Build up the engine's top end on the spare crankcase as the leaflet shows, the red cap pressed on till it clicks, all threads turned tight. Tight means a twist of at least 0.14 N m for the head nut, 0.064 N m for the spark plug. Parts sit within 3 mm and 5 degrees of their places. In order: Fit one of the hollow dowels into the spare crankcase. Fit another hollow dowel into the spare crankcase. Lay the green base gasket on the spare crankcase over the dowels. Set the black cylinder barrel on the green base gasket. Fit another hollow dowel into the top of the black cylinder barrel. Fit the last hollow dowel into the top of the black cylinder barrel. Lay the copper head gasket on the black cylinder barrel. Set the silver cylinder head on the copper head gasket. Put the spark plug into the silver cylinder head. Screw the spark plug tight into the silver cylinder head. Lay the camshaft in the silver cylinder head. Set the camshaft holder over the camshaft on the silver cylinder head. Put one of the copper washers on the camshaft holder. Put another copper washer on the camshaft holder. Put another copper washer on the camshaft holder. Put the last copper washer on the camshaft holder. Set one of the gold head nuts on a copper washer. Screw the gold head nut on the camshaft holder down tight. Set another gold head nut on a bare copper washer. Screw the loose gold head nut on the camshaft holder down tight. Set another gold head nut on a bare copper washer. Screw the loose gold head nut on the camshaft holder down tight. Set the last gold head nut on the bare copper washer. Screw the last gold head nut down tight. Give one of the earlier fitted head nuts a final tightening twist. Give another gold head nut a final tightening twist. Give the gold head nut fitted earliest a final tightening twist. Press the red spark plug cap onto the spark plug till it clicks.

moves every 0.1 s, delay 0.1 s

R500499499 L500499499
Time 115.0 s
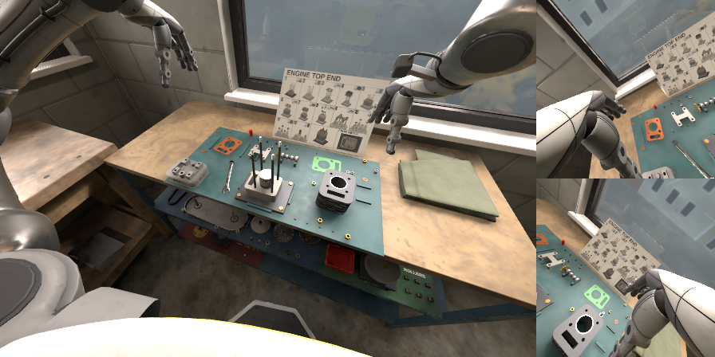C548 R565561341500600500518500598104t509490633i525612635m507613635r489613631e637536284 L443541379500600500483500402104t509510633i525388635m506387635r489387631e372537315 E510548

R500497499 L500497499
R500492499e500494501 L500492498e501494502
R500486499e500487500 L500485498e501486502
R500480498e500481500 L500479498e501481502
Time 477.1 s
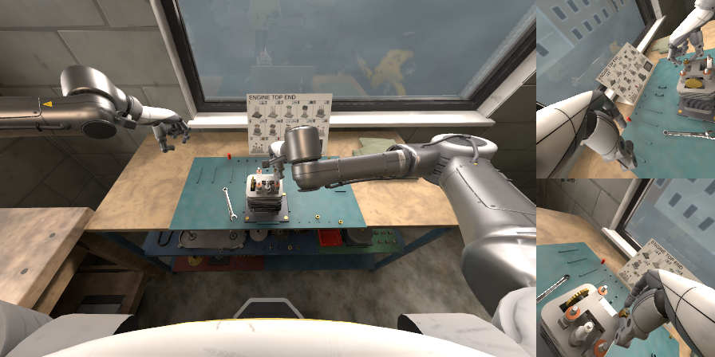C550 R506616358499600503471497596010t517532622i518569624m507547580r489544571e604570323 L427594364500600500442500419013t516470623i518428624m507453580r489456571e355524278 E500550

R501482498
R501483498
R501489499
R501495499
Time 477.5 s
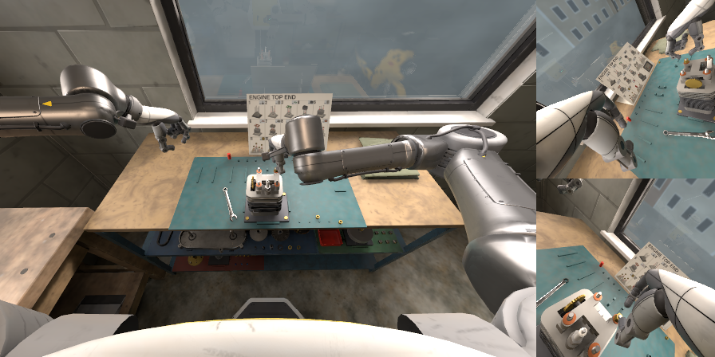C550 R506609358499600503471497596010t517532622i518570624m507547580r489544571e604566324 L427594364500600500442500419013t516470623i518428624m507453580r489456571e355524278 E500550

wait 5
R501499498
hold
hold
hold
R508500496500499500500t500499500i500501499
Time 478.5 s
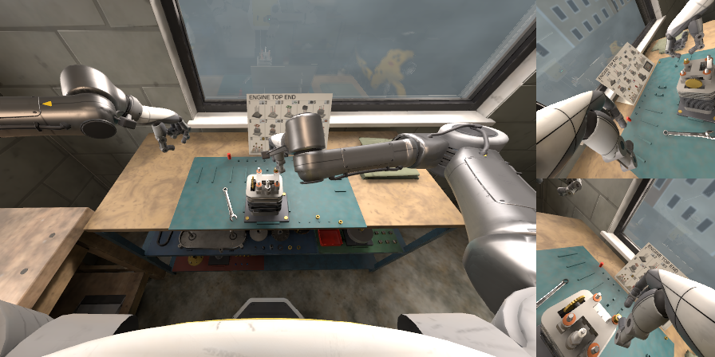C550 R506609357499600503471497596010t517532622i518570624m507547580r489544571e604566324 L427594364500600500442500419013t516470623i518428624m507453580r489456571e355524278 E500550

R517501493500498500500
R530503489500496501500i500501500
R540505485500494501500t500499500e542496471
R549508481500492501500e551493460
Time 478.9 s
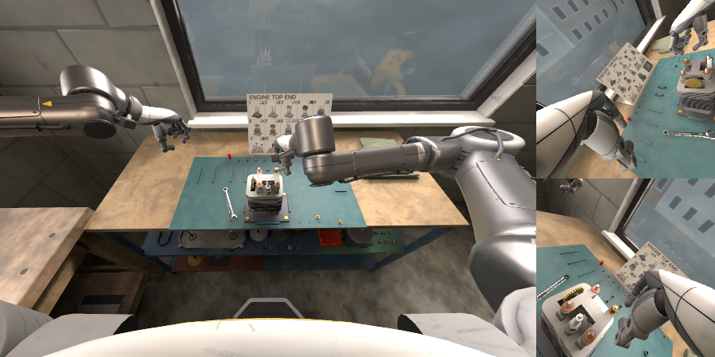C550 R515610354498600503467496594011t517531622i518571624m507547580r489544571e617565316 L428594364500600500442500419013t516470623i518428624m507453580r489456571e356524278 E500550

R553512480499492501500e553492452
R553518480499492501500e550492447
R550523481499491501500
R547529483499491501500
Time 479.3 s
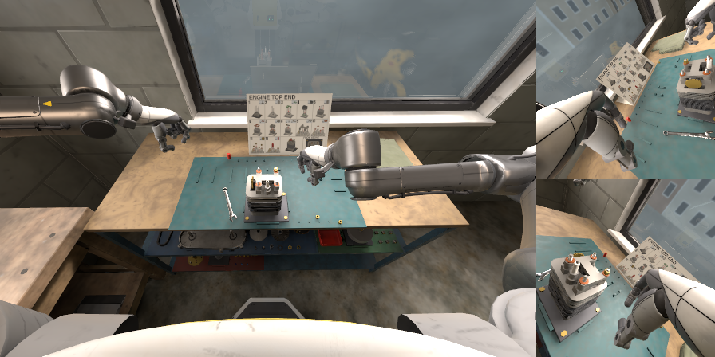C550 R536616346497600503456496590012t516531622i518571624m507547580r489544571e637562294 L427594364500600500442500419013t516470623i518428624m507453580r489456571e355524278 E500550

R544535484499492501500
R541540485499492501500
R538542486499492501500
R536543487500492501500
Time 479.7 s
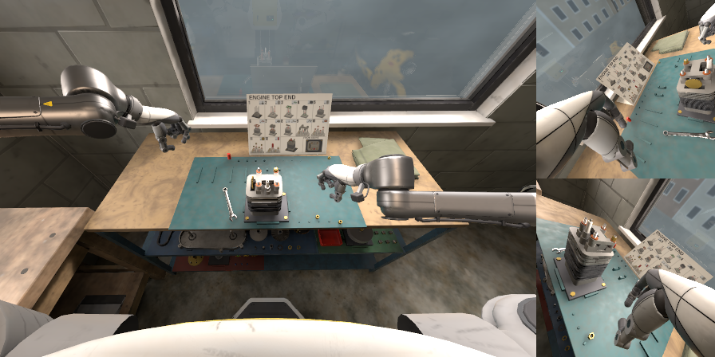C550 R554632340496600501445497583012t516531622i518571624m507547580r489544571e647561276 L427594364500600500442500419013t516470623i518428624m507453580r489456571e355524279 E500550

R535544487500492501500
R532541487499492501500
R528535489499493501500
R521526492500496501500
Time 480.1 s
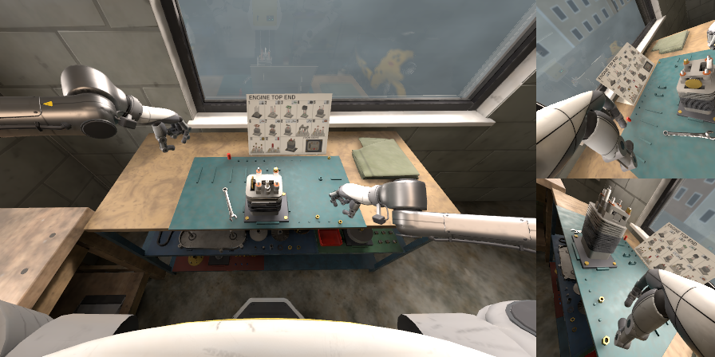C550 R568650335494600500435497576012t516531622i518571624m507547580r489544571e650562267 L427594364500600500442500419013t516470623i518428624m507453580r489456571e355524279 E500550

R514517494500498500500
R506508496
R502502498500499500500
hold
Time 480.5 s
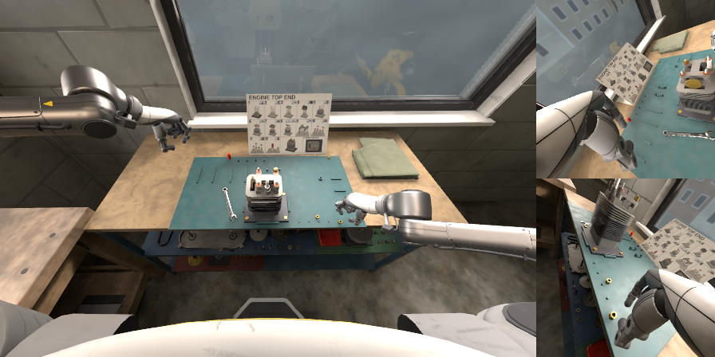C550 R573657333494600499433496574012t516531622i518571624m507547580r489544571e650563265 L427594364500600500442500419013t516470623i518428624m507453580r489456571e355524279 E500550

hold
hold
hold
R499499499
R498499499
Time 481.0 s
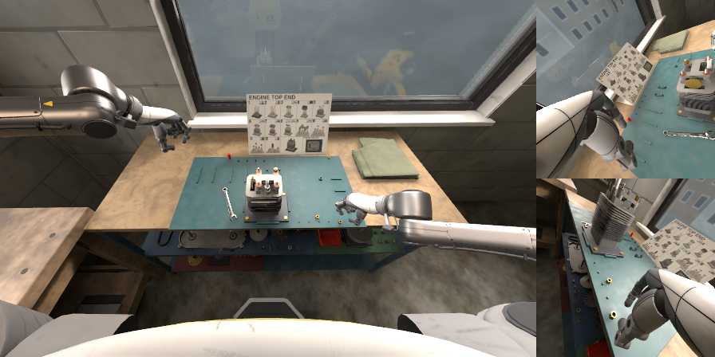C550 R573656333493600499432496573012t516531622i518571624m507547580r489544571e650562265 L427594364500600500442500419013t516470623i518428624m507453580r489456571e355524279 E500550

hold
hold
hold
Re498493509
R500499500e497486515
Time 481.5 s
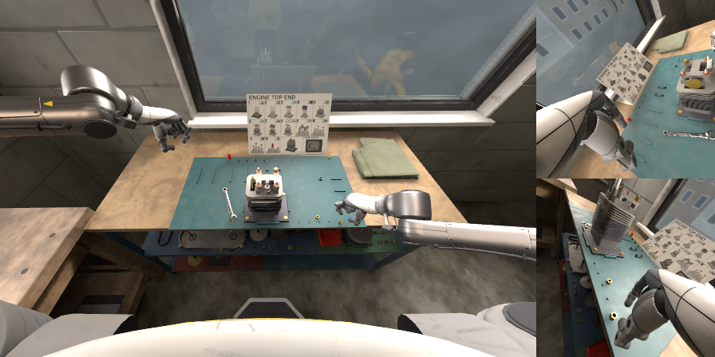C550 R573656333493600499432496573012t516531622i518571624m507547580r489544571e650562266 L427594364500600500442500419013t516470623i518428624m507453580r489456571e355524279 E500550

Re497483516
Re496485516
Re496486515
Re496487514
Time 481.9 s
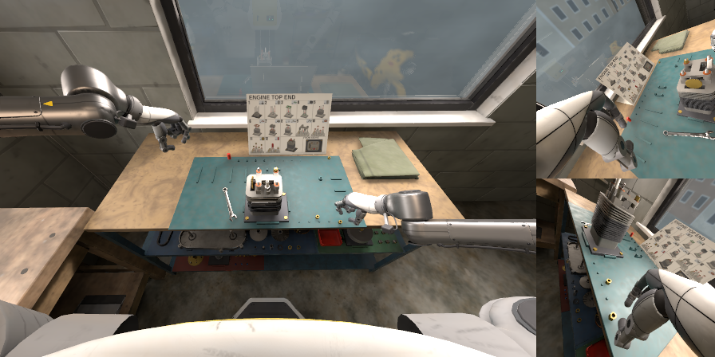C550 R573656333494600499432496574012t516531622i518571624m507547580r489544571e649555272 L427594364500600500442500419013t516470623i518428624m507453580r489456571e355524279 E500550

Re495488515
Re495488515
Re495490514
Re495491512
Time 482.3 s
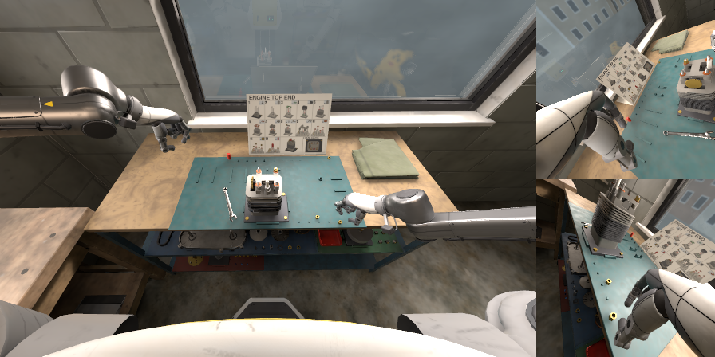C550 R573656333494600500432496573012t516531622i518571624m507547580r489544571e647550277 L427594364500600500442500419013t516470623i518428624m507453580r489456571e355524279 E500550

R500499499
Re496494508
hold
hold
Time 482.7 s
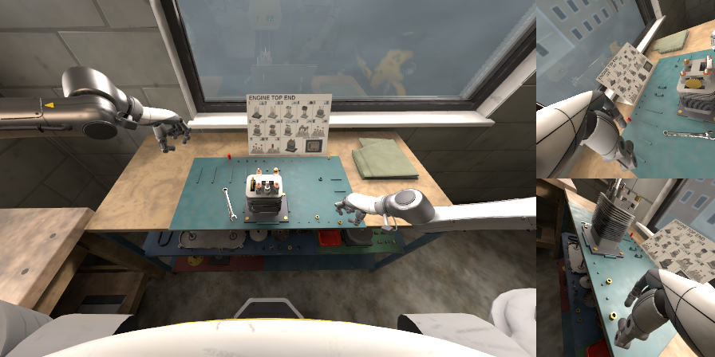C550 R573657333493600500432496573012t516531622i518571624m507547580r489544571e646549280 L427594364500600500442500419013t516470623i518428624m507453580r489456571e355525279 E500550

hold
R498504498
R496509497500501499500
R495515497500502499500
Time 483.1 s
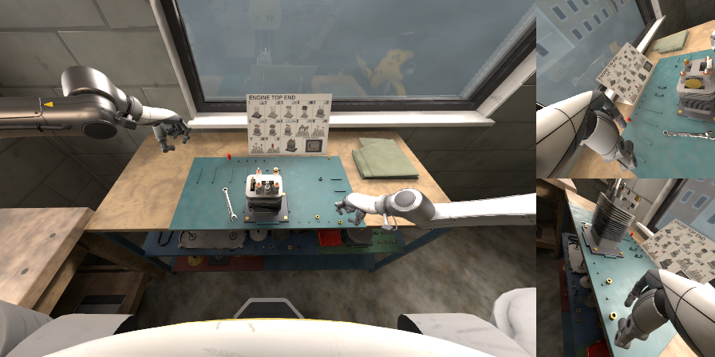C550 R573658333493600499432496574012t516531622i518571624m507547580r489544571e645550281 L427594364500600500442500419013t516470623i518428624m507453580r489456571e355524279 E500550

R495518497
R496517497500501500500
R499511498
R500505499
